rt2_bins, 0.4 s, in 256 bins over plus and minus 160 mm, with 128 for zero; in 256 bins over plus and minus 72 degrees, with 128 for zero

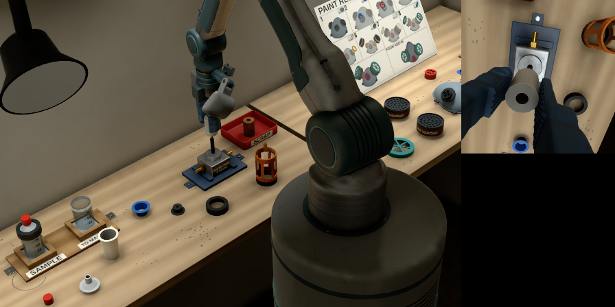R 569 -91 158, 0 0 -100, -99 15 0, 31. Base. Camera -734 884 1279, 63 -49 -60, -65 -76 -6

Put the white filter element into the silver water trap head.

0 128 128 122 128 128 128 185 128 128 128
